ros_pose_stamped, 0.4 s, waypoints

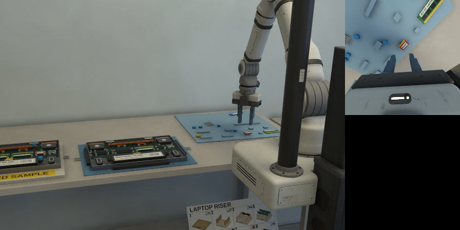R 502 -13 893, -1 0 -100, -72 -70 0, 38. Base. Camera -994 756 1430, 91 -28 -30, -28 -96 1
pose: {position: {x: 0.5025, y: -0.0125, z: 0.8932}, orientation: {x: 0.922, y: -0.388, z: -0.004, w: 0.000}}
gripper: {position: 0.0378}
base: {forward: 0.0000, left: 0.0000, turn_left: 0.000}

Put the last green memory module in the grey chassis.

pose: {position: {x: 0.5149, y: -0.1107, z: 0.8884}, orientation: {x: 0.789, y: -0.614, z: -0.003, w: 0.001}}
base: {forward: 0.0001, left: 0.0000, turn_left: 0.000}
